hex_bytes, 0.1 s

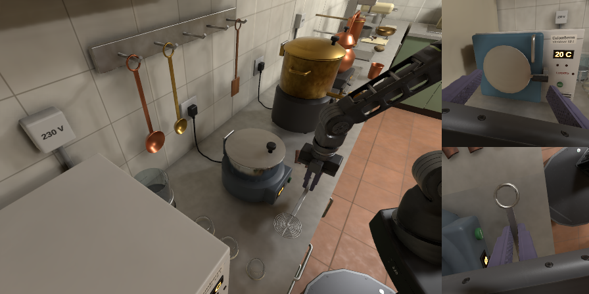R 293 587 477, 0 100 0, 81 0 -58, 11. L 148 434 -114, -94 7 33, 33 27 90, 110. Camera 1517, 0 66 75, 100 0 0

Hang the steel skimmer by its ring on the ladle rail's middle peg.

7FB7EE7BA83082E7C7FFF800800800800800800000
